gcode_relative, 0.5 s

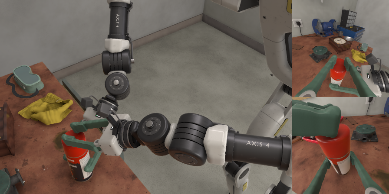R 731 -287 946, 81 29 -50, 34 -94 0, 61. L 728 -284 1070, 47 -80 -37, -86 -50 0, 27. Camera 894 215 1657, -47 -56 -68, -77 64 0

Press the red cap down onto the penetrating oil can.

T1 G91 G1 X0.0 Y0.0 Z0.0 A0.0 B0.0 C0.0 S51.8
T2 G91 G1 X0.8 Y0.6 Z13.7
